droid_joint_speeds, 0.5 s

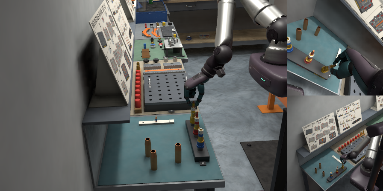R joints 67 62 50 141 24 -46 -68, 382 -51 135, 1 0 -100, 100 -7 1, 5, tips 15 33 125, 16 61 125, 7 44 74, -10 40 66, -21 39 59. Torso joints 877. Base. Camera 650 1075 753, -5 -89 -45, -100 8 -6

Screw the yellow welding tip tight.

[0.00, 0.00, 0.00, 0.00, 0.01, 0.00, 0.00, 1.00, -0.001, 0.013, 0.000, 0.001, -0.013, 0.000, 0.000, 0.000, 0.000, 0.000, 0.000, 0.000, 0.000, 0.000, 0.000, 0.000, 0.000, 0.000, 0.000]
